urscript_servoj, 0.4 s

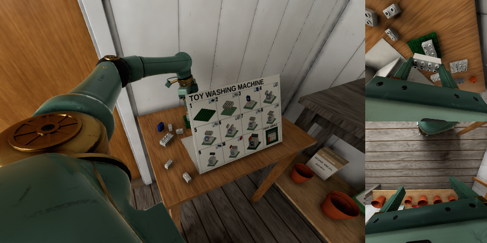R joints 104 55 -85 122 -125 118 -152, 430 -227 965, 0 0 -100, 0 100 0, 110. L joints 91 69 -91 63 131 -86 -43, 535 537 852, 14 -22 -97, 85 52 1, 62. Torso joints 254. Base. Head 55 42. Camera 150 69 1295, 43 61 -67, 82 -57 0
servoj([1.8079, 0.9589, -1.4751, 2.1294, -2.1730, 2.0518, -2.6558]) # right
rq_move(0) # right
servoj([1.5902, 1.2070, -1.5855, 1.1019, 2.2807, -1.5036, -0.7548]) # left
rq_move(110) # left
set_torso([0.254])
set_base([0.000, 0.000, 0.0000])
set_head([0.9589, 0.7318])

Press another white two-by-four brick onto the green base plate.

servoj([1.8089, 0.9592, -1.4744, 2.1295, -2.1723, 2.0525, -2.6562]) # right
servoj([1.5382, 1.0921, -1.5195, 0.9739, 2.3512, -1.7050, -1.2281]) # left
rq_move(133) # left
set_base([0.000, 0.000, 0.0001])
set_head([0.9579, 0.7319])
